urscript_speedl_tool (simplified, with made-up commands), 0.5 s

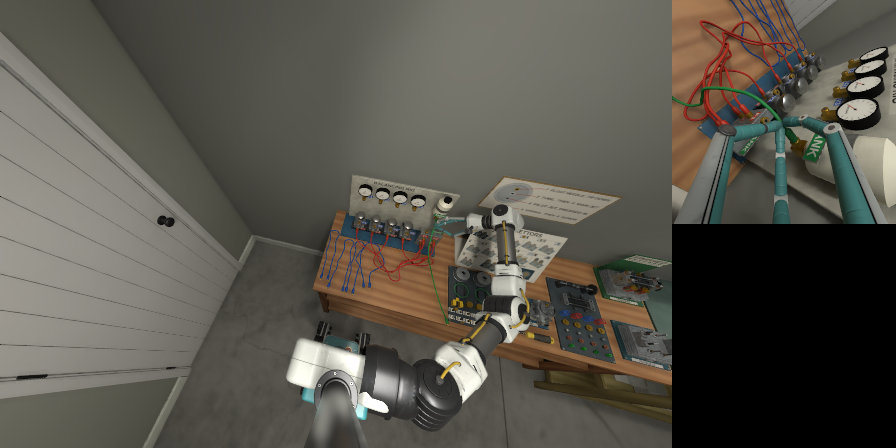R 495 952 560, -61 71 36, 2 -44 90, 5, tips 0 -10 200, 10 -3 200, -4 -5 198. Base. Camera 1183, 0 86 51, 100 1 0

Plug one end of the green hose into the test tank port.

speedl(in_tool([0.002, -0.012, 0.000, 0.00, 0.00, 0.00]), a=5)
rq_move(223)
set_thumb([0.000, -0.080, 0.027])
set_index([0.088, 0.053, 0.040])
set_middle([-0.094, 0.054, 0.041])
set_base([0.000, 0.000, 0.000])
